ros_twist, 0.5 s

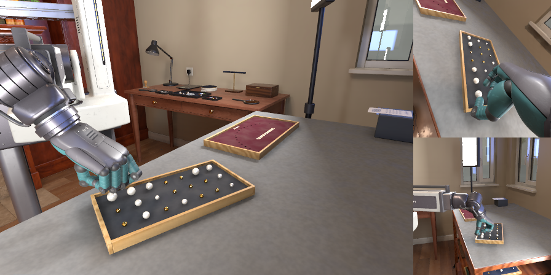R 568 28 37, -15 -1 -99, 62 78 -10, 13, tips 17 25 104, 17 71 105, 6 36 87, -8 32 78, -19 32 71. Camera 998 -50 282, -77 53 -34, 57 82 -2

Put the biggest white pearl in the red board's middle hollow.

twist: {linear: {x: 0.002, y: 0.001, z: -0.048}, angular: {x: 0.00, y: 0.00, z: 0.00}}
gripper: {position: 0.004}
thumb: {thumb_x: 0.000, thumb_y: 0.006, thumb_z: 0.000}
index: {index_x: 0.001, index_y: -0.015, index_z: -0.002}
middle: {middle_x: 0.000, middle_y: 0.000, middle_z: 0.000}
ring: {ring_x: 0.000, ring_y: 0.000, ring_z: 0.000}
little: {little_x: 0.000, little_y: 0.000, little_z: 0.000}
